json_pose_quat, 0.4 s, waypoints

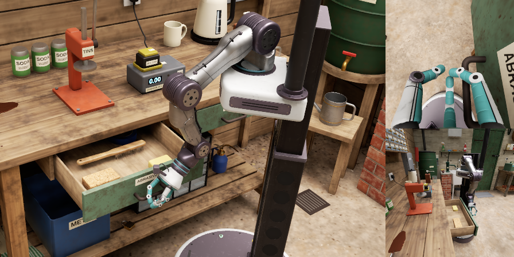R 305 252 746, 50 50 -71, 36 -86 -35, 12, tips 0 -16 123, 5 3 119, -14 8 123. Camera 77 1544 1865, 8 -84 -54, -99 -14 8
{"arm": {"position": [0.305, 0.252, 0.746], "rotation": [0.232, -0.917, -0.120, -0.302], "gripper": 0.012, "thumb": [0.000, -0.016, 0.123], "index": [0.005, 0.003, 0.119], "middle": [-0.014, 0.008, 0.123]}}

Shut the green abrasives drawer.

{"arm": {"position": [0.356, 0.196, 0.737], "rotation": [0.160, -0.902, -0.153, -0.370], "gripper": 0.025, "thumb": [0.000, -0.017, 0.123], "index": [0.021, 0.013, 0.125], "middle": [-0.014, 0.009, 0.123]}}
